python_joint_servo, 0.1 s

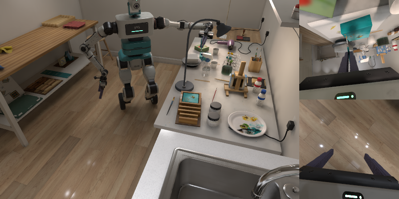R joints -27 53 -52 93 -4 -54 -20, 49 -427 345, 0 -34 -94, -100 0 0, 128. L joints 122 126 -106 86 -45 84 103, 311 555 865, 69 -59 -42, 64 76 0, 6. Torso joints 201. Base. Camera 1988 -335 1651, -78 18 -60, 24 97 -2
right.servo_j([-0.467, 0.926, -0.915, 1.626, -0.065, -0.946, -0.347])
right.gripper.move(0.128)
left.servo_j([2.127, 2.194, -1.847, 1.494, -0.791, 1.469, 1.794])
left.gripper.move(0.006)
torso.move(0.201)
base.move(0.000, 0.000, 0.000)

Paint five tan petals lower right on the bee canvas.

left.servo_j([2.128, 2.194, -1.855, 1.490, -0.789, 1.466, 1.786])
left.gripper.move(0.000)
